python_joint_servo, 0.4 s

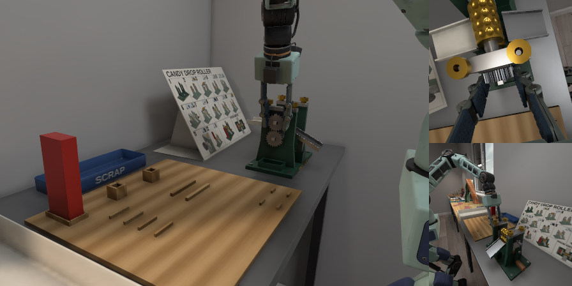R joints -41 47 -84 122 48 45 23, 400 -241 147, 4 -33 -94, -100 -1 -4, 42. Torso joints 326. Base. Camera 150 548 312, 47 -84 -28, -87 -49 3
arm.servo_j([-0.713, 0.816, -1.460, 2.136, 0.837, 0.790, 0.400])
arm.gripper.move(0.042)
torso.move(0.326)
base.move(0.000, 0.000, 0.000)

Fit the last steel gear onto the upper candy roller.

arm.servo_j([-0.713, 0.817, -1.460, 2.135, 0.837, 0.792, 0.401])
arm.gripper.move(0.054)
